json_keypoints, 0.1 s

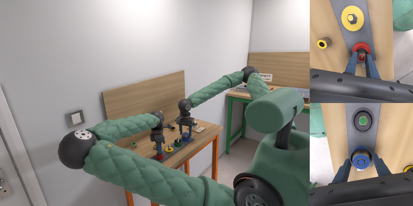R 625 -158 56, 0 0 -100, 96 28 0, 55. L 621 97 57, 0 1 -100, -90 43 0, 21. Base. Camera -60 674 673, 72 -61 -33, -67 -74 -9
{"right": {"points": [624.6, -158.0, 175.5, 588.7, -168.4, 55.5, 660.7, -147.4, 55.6]}, "left": {"points": [621.0, 96.2, 176.7, 602.1, 105.8, 56.8, 639.3, 87.8, 56.6]}, "base": [0.0, 0.0, 0.000]}

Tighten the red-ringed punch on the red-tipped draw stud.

{"right": {"points": [625.0, -158.2, 181.0, 591.4, -175.0, 61.0, 658.4, -141.2, 61.0]}, "left": {"points": [621.4, 97.0, 176.3, 614.6, 104.7, 56.3, 627.2, 88.8, 56.3]}}
